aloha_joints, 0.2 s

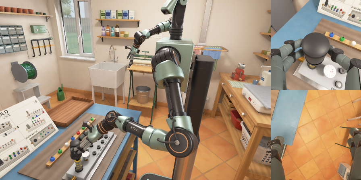R joints 1 119 137 -95 60 -59, 432 -368 444, 41 -15 -90, 32 -90 29, 126, tips 0 -75 146, 12 74 147, -12 74 147. L joints -31 39 126 -13 -55 152, 437 415 195, 74 33 -59, 41 -91 0, 42, tips 0 29 145, 12 -30 146, -12 -30 146. Torso joints 907. Base. Camera 13 901 745, 25 -89 -39, -96 -28 3
[-0.546, 0.677, 2.201, -0.223, -0.956, 2.645, 0.33, 0.000, 0.029, 0.145, 0.012, -0.030, 0.146, -0.012, -0.030, 0.146, 0.019, 2.078, 2.391, -1.655, 1.053, -1.023, 1.00, 0.000, -0.075, 0.146, 0.012, 0.074, 0.147, -0.012, 0.074, 0.147, 0.907, 0.000, 0.000, 0.000]

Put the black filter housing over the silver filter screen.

[-0.575, 0.702, 2.201, -0.251, -0.946, 2.701, 0.22, 0.000, 0.014, 0.140, 0.012, -0.018, 0.144, -0.012, -0.018, 0.144, 0.020, 2.075, 2.391, -1.656, 1.056, -1.023, 1.00, 0.000, -0.075, 0.146, 0.012, 0.074, 0.147, -0.012, 0.074, 0.147, 0.907, 0.000, 0.000, 0.000]
